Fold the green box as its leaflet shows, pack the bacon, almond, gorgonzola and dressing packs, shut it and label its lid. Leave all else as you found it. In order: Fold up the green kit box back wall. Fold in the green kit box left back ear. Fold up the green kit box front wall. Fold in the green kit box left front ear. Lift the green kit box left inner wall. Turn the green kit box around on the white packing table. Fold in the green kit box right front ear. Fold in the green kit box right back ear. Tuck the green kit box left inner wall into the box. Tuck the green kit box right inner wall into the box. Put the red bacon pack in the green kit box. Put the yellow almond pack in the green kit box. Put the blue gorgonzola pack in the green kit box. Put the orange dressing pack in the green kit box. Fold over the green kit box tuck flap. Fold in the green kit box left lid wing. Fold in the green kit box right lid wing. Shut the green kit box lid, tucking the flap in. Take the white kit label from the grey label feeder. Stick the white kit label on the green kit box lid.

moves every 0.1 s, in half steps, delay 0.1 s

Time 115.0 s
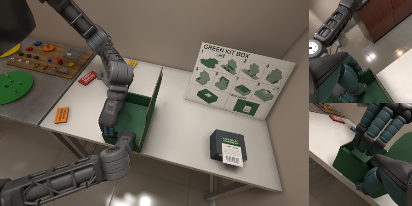C552 R479654316501600510512490599010t515540622i521565625m504565624r488563621e397595256 L465634326502600504530496595024t515472624i521434625m504433625r488433622e439605425

R497498496518500496500t503518492i499486495m500494498r500497499
R500498496518500496500
R500498496513500496500t503516493i499486495
R499500497508500497500t503516493r500499500
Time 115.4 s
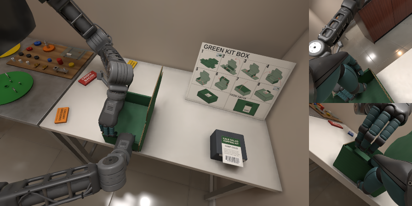C552 R479654315503598521511478597004t515544620i521563624m504562623r488562620e394597256 L465634326502600504530496595024t515472624i521434625m504433625r488433622e439605425

Ri500486496
Rm500495499
hold
hold
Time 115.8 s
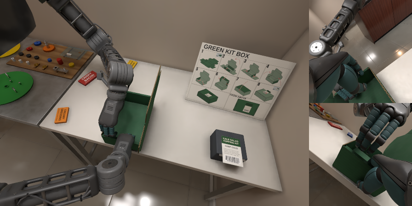C552 R479654315504597523511476596004t515543621i522562625m504562624r488562621e393597256 L465634326502600504530496595024t515472624i521434625m504433625r488433622e439605425

Rt503518492i499486495m501494498r500497499
hold
hold
R502498501
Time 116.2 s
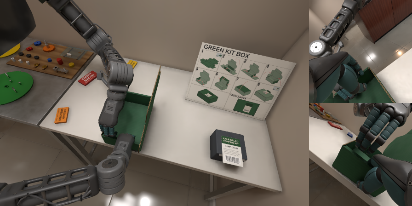C552 R479654315504597523511476597004t515543621i522562625m504562624r488562621e393597256 L465634326502600504530496595024t515472624i521434625m504433625r488433622e439605425

hold
hold
hold
R499502502497500501500t503516494i499487496 L494508495500490500500
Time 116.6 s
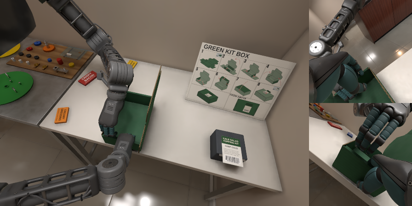C552 R479654315504597523511476597004t515543621i522562625m505562624r488561621e394597256 L465634326502600504530496595024t515472624i521434625m504433625r488433622e439605425

R499506502493500501500t503514495i499488496 L489516490500480500500
R499504502493500501500t503513495 L488520492499482502500
R500502500t502512495i499489496 L495518497
Rm500495498 L501518503
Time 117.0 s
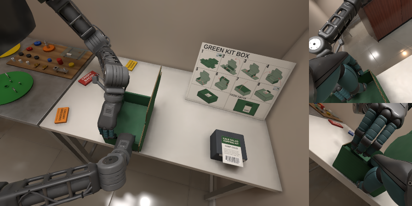C552 R479655316503598519512481597004t516543622i522562625m505562624r488561621e394597256 L464637324501600503520496598024t515472624i521434625m504433625r488433622e436607425

Rt502511496 L503520504
L501524507i501499500
L503528508
L502528510i500497502
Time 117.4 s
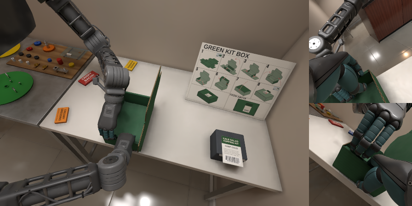C552 R479655315503598519511481597004t516543622i522563625m504562624r488561621e394597256 L464638324500600501520499598022t515472624i521436624m504435624r488433622e435607425

L502526510505500498500i500496502m500498501
L501526512i500495503
Rt502509496i499490496m500494497 Li500494503m500497502
Li499493503
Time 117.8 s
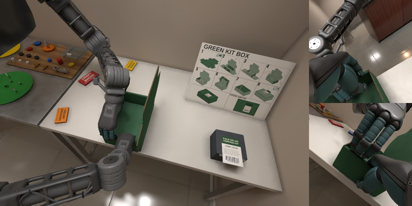C552 R479655315503598519511481597004t516543622i522563625m504562624r488561621e394597256 L464638324500600501520499598022t515473624i522437624m504435625r488433622e435607426

Li499493502
Li499492502
hold
L501518516505496498500t500508500i499484501m500489501r500493500
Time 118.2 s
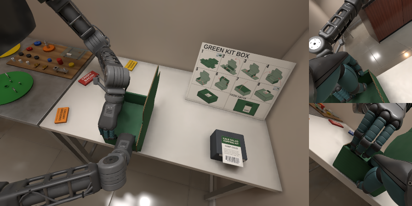C552 R479655315503598519511481597004t516543621i521563625m504562624r488561621e394597256 L464638324500600501520499598022t515473624i521436625m504434625r488433622e435607426

L503490539505482498500t500519500i498474501m500480500r500481500
R499498502t501506498i499494498m500496498r500499500 L505462556503466499500t500522500i499465497m500470499
R499496506t500502500i500499500m500499500r500501500 L521462562501452498500i500482498m500482499r500487500
R502492510t500499500i500502500m500502500r500502500 L532482561500442500500i501497499m500495499r500493500
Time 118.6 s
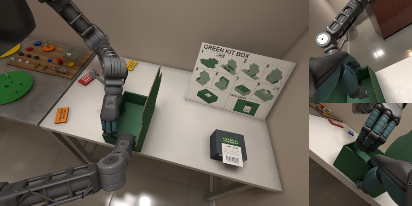C552 R479655316503598519512481597005t516542622i521563625m504561624r488561621e394597256 L465634332501600502504498600068t515491625i520406625m504410625r488416622e433608432

R502488510t500497500i500504500m500504500r500504500 L538492559498438499500i501507501m500503500
R503470508t500491500i500507500m500507500r500507500 L538492559498438499500
R502428505t499485501i500508500m500508500r500507501 L538494562498438499500r500499500e455512527
R498394495500506500500t499487502i500504501m500504501 L538494559498438499500
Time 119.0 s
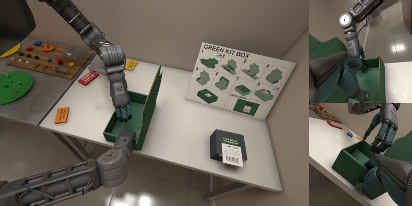C552 R479650317503598519512480597017t516536622i521569625m504567624r488566620e395596256 L472632345500600501461499592071t515496624i521410625m504410625r488411622e426610441

R484398474500520500500i500499501 L536494558498438499500i500501500
R468428457501536503500i500497500 L532496552498446499500
R456462445501550503500t500498501 L518500531500468500500
R453482437499558502500
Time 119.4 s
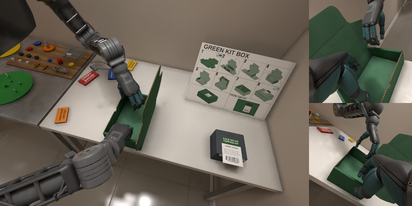C552 R475631311506598518529481594029t515526624i521569625m504570625r488569621e388591247 L480631356500600500428500569071t515496624i521411625m504410625r488411622e417613445

R453488432497560501500e398448440
R453488432499560502500
R454490435500558500500 L500500500
R459492444500552500500
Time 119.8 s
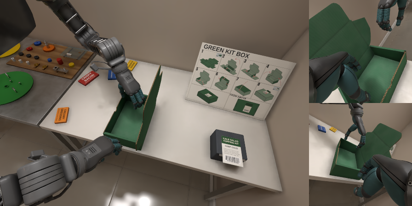C552 R466629297512598513566482573030t515524625i521569625m504570625r488570621e367581234 L480631356500600500427500568071t515496624i521411625m504410625r488411622e417613444

R476494468500530500500
hold
hold
hold
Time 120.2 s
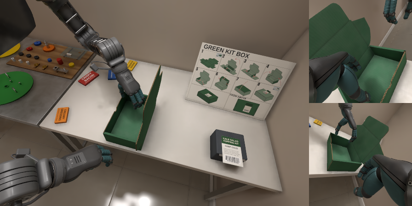C552 R462628291514598511578482560030t515524625i521569625m504570625r488570621e358572230 L480631356500600500427500568071t515496624i521411625m504410625r488411622e417613445

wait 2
R500500500 L500500500
L498500499
R498502499
hold
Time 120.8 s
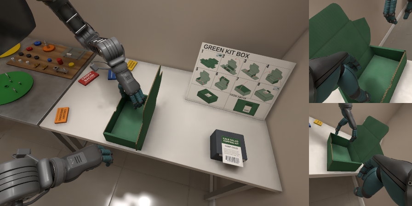C552 R462628291514598511578482560030t515524625i521569625m504570625r488570621e358572230 L480631356500600500427500568071t515496624i521411625m504410625r488411622e417613444

hold
hold
R500494500 L500496500
R500484500e500486500 L500486500e498488499
R500472500e500472500 L500472500e498472499
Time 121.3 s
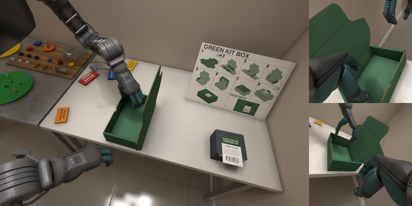C552 R462628291514598511578482560030t515524625i521569625m504570625r488570621e358572230 L480630356500600500427500568071t515496624i521411625m504410625r488411622e417613444

R501460498e500460500 L500460500e498460499
R500452500e501456498 L500452500e503456499
R500448500e501452498 L500448500e504456497
R500452500e501454498 L502452501e503456499
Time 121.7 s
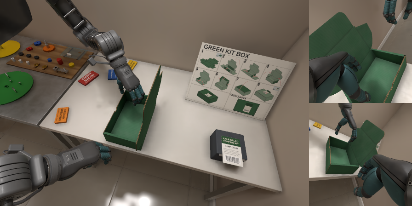C552 R462620291514598511578482560030t515524625i521569625m504570625r488570621e358565230 L479623356500600500427500568071t515496624i521411625m504410625r488411622e417606444

R500458500e500458500 L500456500e500458500
R500458500e500458500 L500458500e500458500
R500458500e500458500 L500458500e500458500
R501458498e500458500 L500460500e500458500
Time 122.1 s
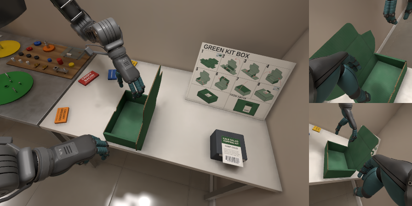C552 R462610291514598511578482560030t515524625i521569625m504570625r488570621e358555229 L480613356500600500427500568071t515496624i521411625m504410625r488411622e417597444

R500460500e500460500 L500460500e500458500
R500460500e500460500 L500460500e500458500
R500460500e500458500 L500460500e500458500
R500458500e500458500 L500458500e500458500
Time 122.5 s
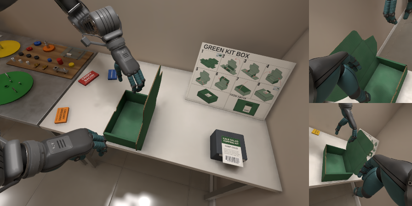C552 R462601291514598511578482560030t515524625i521569625m504570625r488570621e358547229 L480604356500600500427500568071t515496624i521411625m504410625r488411622e417588444

R500458500e500458500 L500458500e500458500
R500458500e500458500 L500458500e500458500
R500460500e500458500 L500460500e500458500
R500466500e499462502 L500466500e496458503
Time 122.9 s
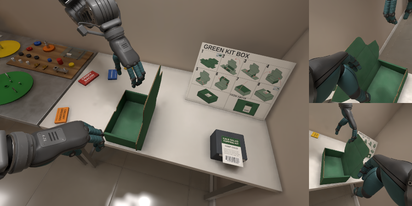C552 R462593291514598511578482560030t515524625i521569625m504570625r488570621e358538229 L480596356500600500427500568071t515496624i521411625m504410625r488411622e417579444

R500478500e500472504 L500480500e495466502
hold
hold
R500500500 L500498500
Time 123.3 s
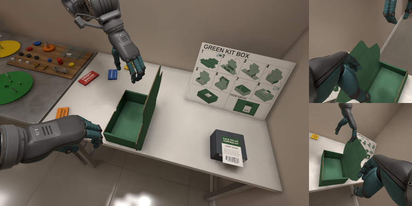C552 R462588291514598511578483560030t515524625i521569625m504570625r488570621e358532230 L480591356500600500427500568071t515496624i521411625m504410625r488411622e416573444

hold
hold
B498500500
B488500500
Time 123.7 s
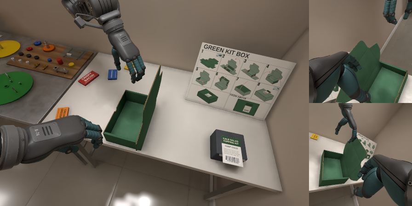C552 R462588291514598511578482560030t515524625i521569625m504570625r488570621e358532230 L480591356500600500427500568071t515496624i521411625m504410625r488411622e416573444

B472500501
B458500501
B452500501
B457500501
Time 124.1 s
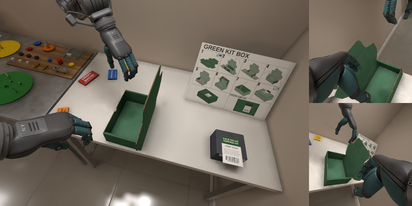C552 R453588294514598511578482560030t515524625i521569625m504570625r488570621e349532232 L471591358500600500427500568071t515496624i521411625m504410625r488411622e407573447

B470500501
B487500500
hold
hold
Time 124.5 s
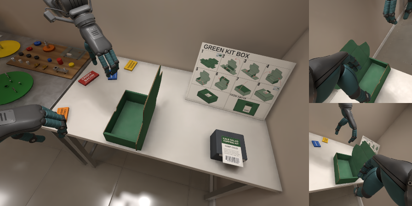C552 R439588297514598511578483560030t515524625i521569625m504570625r488570621e336532235 L456591362500600500427500568071t515496624i521411625m504410625r488411622e394573450

hold
hold
hold
hold
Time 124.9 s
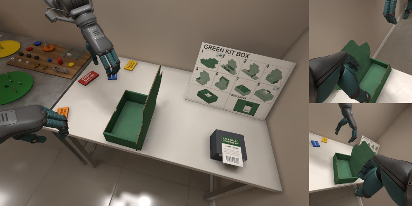C552 R440588297514598511578482560030t515524625i521569625m504570625r488570621e336532235 L458591362500600500427500568071t515496624i521411625m504410625r488411622e394573450

hold
L497504501
L493508501497502501500e482506500
L486514502494502504500e469510500
L479518503491502504500e458510499
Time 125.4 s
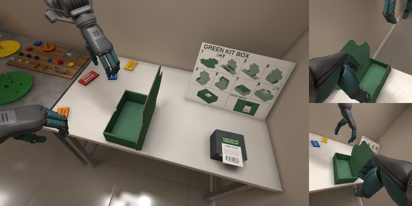C552 R440588297514598511578482560030t515524625i521569625m504570625r488570621e336532235 L457592362500600500427500568071t515496624i521411625m504410625r488411622e393573450

L475524505491502504500e446512500
L470528510489502504500e435512501
L468532515489500504500e425510503
L465536521490498502500e416506503
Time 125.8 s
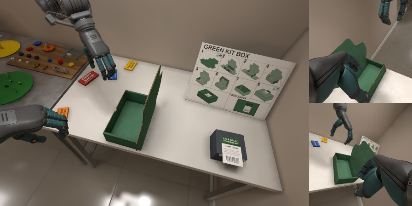C552 R440588297514598511578482560030t515524625i521569625m504570625r488570621e336532235 L452596363496600493428502569071t515496624i521411625m504410625r488411622e382576450

L464540527490496502500e408502501
L460544536490494502500e399496501
L457544546490494502500e394488501
L454546553495492502500e394480503
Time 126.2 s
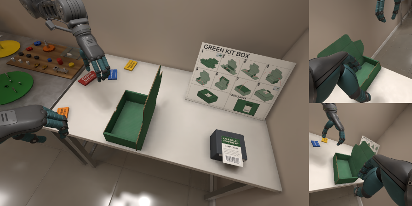C552 R440588297514598511578482560030t515524625i521569625m504570625r488570621e336532235 L445604368495599485426507567071t515496624i521411625m504410625r488411622e364576450

L452548561498490499500e394474501
L451548567501488498500e394466501
L447546574503488499500e398458498
L445540578507488499500e405452497
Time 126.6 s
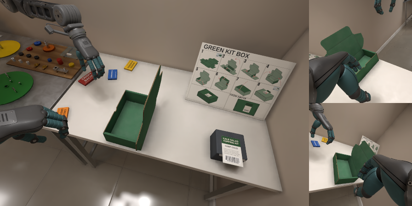C552 R440588297514598511578482560030t515524625i521569625m504570625r488570621e336532235 L435614380496598482422508562071t515496624i521411625m504410625r488411622e342571451

L444538581510488498500e411450498
L445534580513490497500e420448498
L445528578514492498500e430448496
L451522572513492500500e442450496
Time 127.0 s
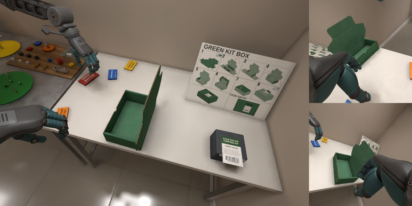C552 R440588297514598511578482560030t515524625i521569625m504570625r488570621e336532235 L424622397499599488417506555071t515496624i521411625m504410625r488411622e323561451

L454518564513492500500e451454496
L462514555512494499500e460460496
L470510543509496500500e469468496
L478506531506498501500e479478496
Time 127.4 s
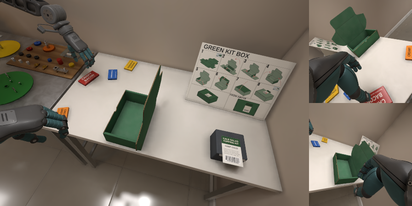C552 R440588297514598511578482560030t515524625i521569625m504570625r488570621e336532235 L414625411500600497414502551071t515496624i521411625m504410625r488411622e312551450

L488502519504500500500
hold
hold
hold
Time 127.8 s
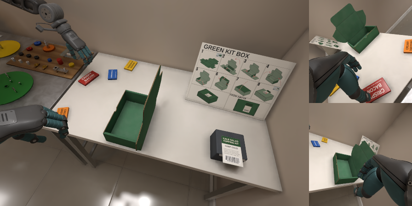C552 R440588297514598511578482560030t515524625i521569625m504570625r488570621e336532235 L411626415500600500414500551071t515496624i521411625m504410625r488411622e310548450

hold
hold
L500536500t500504500i500496500m500496500r500496500e516510521
L502572501e535520546
L503590504500502500500t500503500e549526558
